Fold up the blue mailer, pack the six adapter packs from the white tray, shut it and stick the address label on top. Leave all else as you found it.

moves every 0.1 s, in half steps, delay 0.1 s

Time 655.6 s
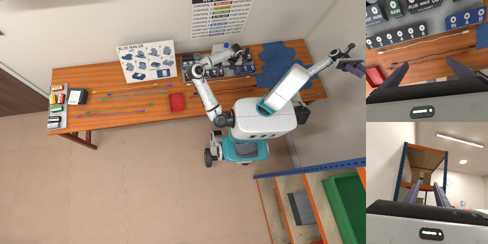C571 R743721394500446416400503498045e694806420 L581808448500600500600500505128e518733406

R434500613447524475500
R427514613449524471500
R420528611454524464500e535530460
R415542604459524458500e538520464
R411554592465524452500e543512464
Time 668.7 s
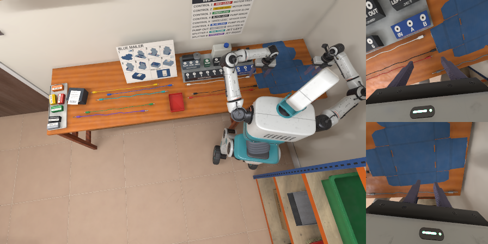C571 R741818454495600499600505499045e766765384 L644815447502600500600497496075e571735426

R583580509500474507500 L600560481501476492470
R573580508502476506500 L597566484501478492500
R566576509502480506500 L593568484501480492500
R552564507 L585568485500482493500
R538550504500496500500 L577564486501486494500
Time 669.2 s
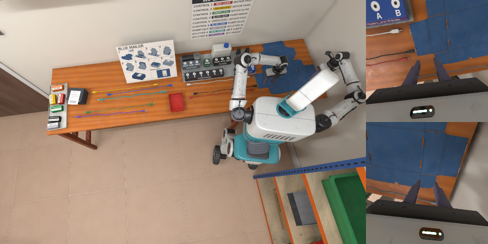C571 R761839456489599498598511518045e768773382 L670833442508600501598492516045e593743430

R520528503 L559554489502492496500e559528499
L542542494e542520496
L525522497
hold
L500500500
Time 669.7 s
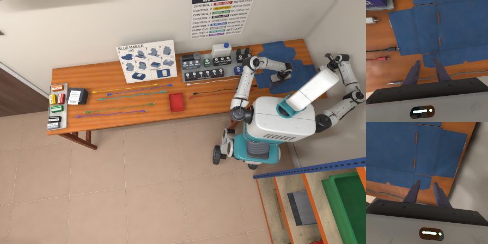C571 R763842456490599498598511519045e767775383 L680842440510600502598490519045e604748429

hold
R500504500502500499500 L498504501
R502526499502500496500 L499526498500500503500
R502546499501500494500 L498546497498502504500
R502542499 L499542498
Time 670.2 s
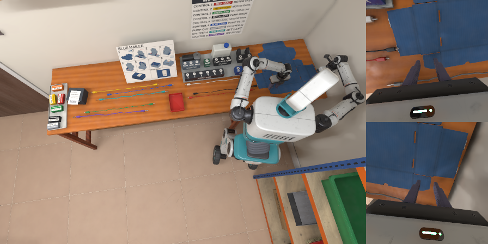C571 R763847456492600498598508519045e768776382 L680847440508600501598492518045e605751429

R499528498 L500528500
R500518500 L500520500
R500518500 L500518500
hold
L500510500
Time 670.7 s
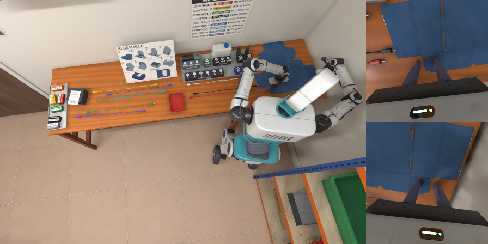C571 R763852456493600499598507519045e767778382 L680852440508600502598491518045e606754430

R500512500
hold
R497512500 L503510500
R489508498 L511504502
R478502497 L519500506
R475502496 L522498506500500497500
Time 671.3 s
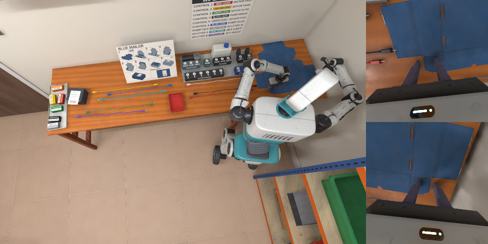C571 R763852456494600499598506518046e768778381 L681852440507600501598493518046e608755429

R483500497 L512498503
R492498499 L504496499
R494496499 L504494499
R493488500 L506488501
R493482500 L506480501
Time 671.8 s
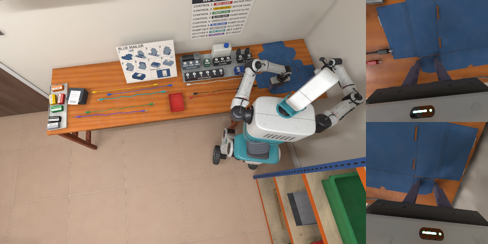C571 R760851455493600499598507518046e768778381 L682851441507600501598493518046e609755429

R489472498 L508470501
R489468498 L508466501
R508486501 L492486499
R524512505 L478512497
R518528504 L483528497
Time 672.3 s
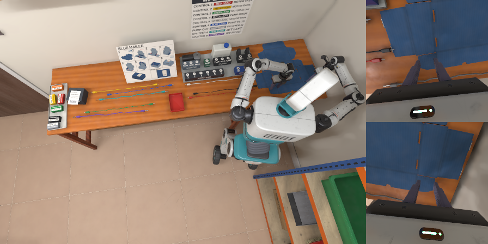C571 R760846455493600499598507519045e768776381 L683846440508600501598492518045e608752429

R503530500 L497532500
R492520499 L508520501
R486506498 L512506503
R490496497 L510496500
R495490494 L506492498
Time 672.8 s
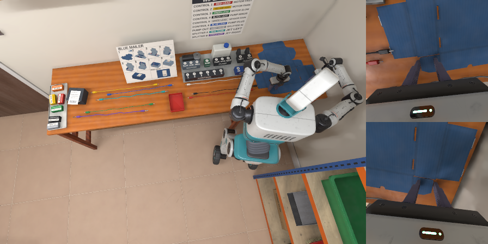C571 R760851455493600498598508519045e768778381 L683851441508600501598492518045e608755429

R496492478500504500500 L499492488500502500500
R496498458500506500500 L495496476500506500500e498482497
R498500447500508500500 L496498471500508500500
R498498450500508503500 L497498472500508500500
R493486470499504506500 L503486483501506494500
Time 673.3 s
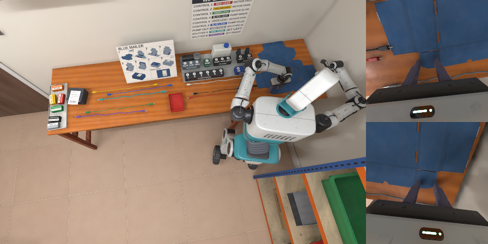C571 R759850446493600499599507514045e773777371 L682850435508600501599492514045e608752429

R487472489498502511500 L510472497500502490500
R482464499498500514500 L517466503501500487500
R479464498497500517500 L522464503503500483500
R473466497495500521500 L525466504503500480500
R468468496497500522500e500492503 L532468504502500479500
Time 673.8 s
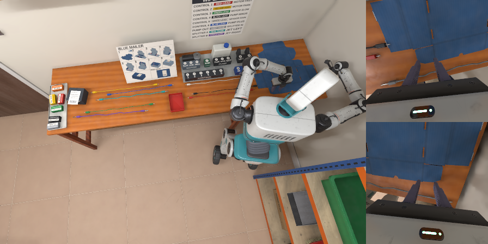C571 R755842443481598498597519512045e774775370 L686842435520598503597480512045e602747429

R462474496497500522500e500492500 L538474504502500476500
R458480494497500522500 L542480506503500478500
R455492493497500522500 L546492506502500479500
R454506494497500520500 L546504506501500482500
R458518496 L542518504502500489500
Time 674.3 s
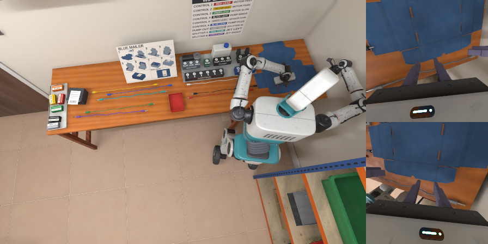C571 R743837442461592495591540511045e774775370 L697837436539592504591460511045e600749430

R462526496 L538526504
R468530494 L531530505
R474534494 L526532506
R473538497 L526536506
R473538497 L525538504
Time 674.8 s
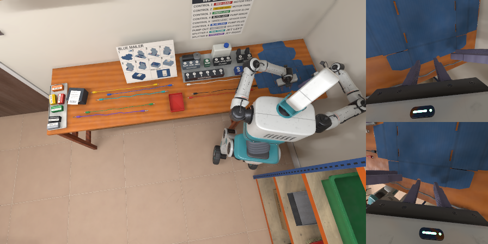C571 R734845441459591495590542511045e773779370 L707844437542591505590458511045e609757430

R483524497 L517524503
R492500499 L508500501
R496464498500500497500 L503460500499500506500
R507422502502500489500 L492420499498500511500
R524402502503500480500 L475404496498500521500
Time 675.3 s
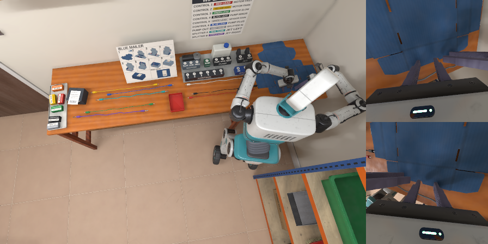C571 R731845440460591495591540511045e773778370 L710845438540591505591459511045e612758429

R539414509504500475500 L459414498497500527500e510442480
R551448532509502479500 L446448517504498522500
R556478556515504487500 L432480540512496516500
R557492567517504493500 L425494550515496514500
R556498570518504494500e495492514 L427496553517496513500
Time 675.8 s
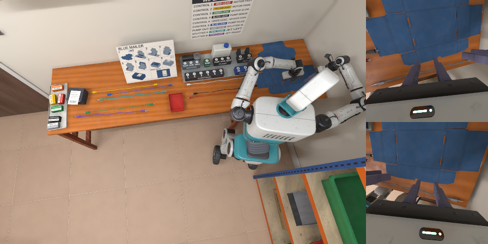C571 R742827447477597503597523512045e773772372 L697827441523597508596476512045e609745426

R545508581521502495500 L437506566517496510500
R531516594521502495500 L446516582517496510500
R524522601520504493500 L450524591515496511500
R522524601520504493500 L452524590515496511500
R516532590516502495500 L462530580513498508500
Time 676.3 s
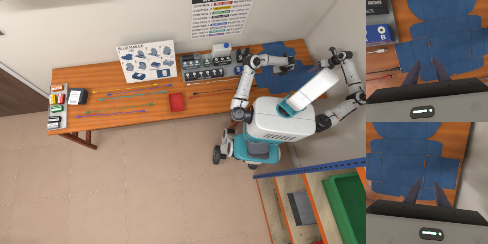C571 R754830473482596522598515512045e766773385 L679830464512596526598485512045e602744428

R509540577514502495500 L472538570512500506500e508524507
R508546571512502496500 L477544567510500507500e514528505
R506542565512502496500 L479540560509498506500
R502526540 L487524537
R501508514 L495508511503500500500
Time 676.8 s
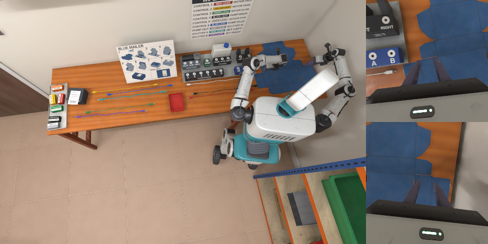C571 R756840492486594532599511512045e756777396 L672841482506594534599490513045e604751430

hold
hold
hold
hold
R503502473497498500500 L506500471497500500500
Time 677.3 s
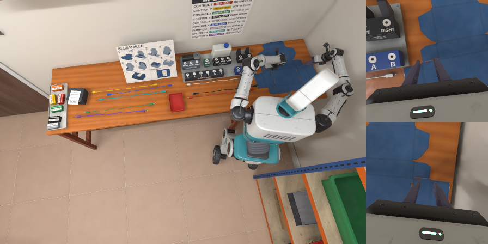C571 R756841493486593533599510512045e756777396 L672841482506593535599490512045e604751430

R509502444493498498500 L514500438494500499500
R514504418482496496500 L518500413483498497500
R512504402471492494500 L519502397472498498500
R513506399465490493500 L518506390464498499500
R514508401465492493500 L520506389463498497500e501506502
